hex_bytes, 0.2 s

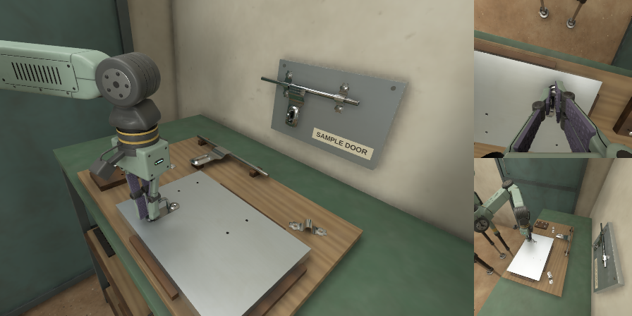R -150 336 380, 1 100 0, -84 0 55, 7. Camera 406, 3 49 87, 100 -6 0

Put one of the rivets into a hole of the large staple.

80B80E80D800800800FFF
